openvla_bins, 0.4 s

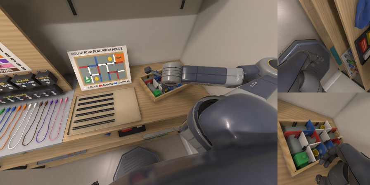R 156 -24 560, 0 62 79, 45 -70 55, 24, tips 15 27 125, 24 66 125, 6 66 125, -10 40 66, -21 39 60. L -256 571 545, 87 -29 40, 31 -31 -90, 96, tips 15 12 123, 21 -106 124, 4 -106 125, -13 -107 122, -28 -104 102. Base. Head -25 52. Camera 1466, 0 -61 -79

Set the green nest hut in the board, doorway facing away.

done
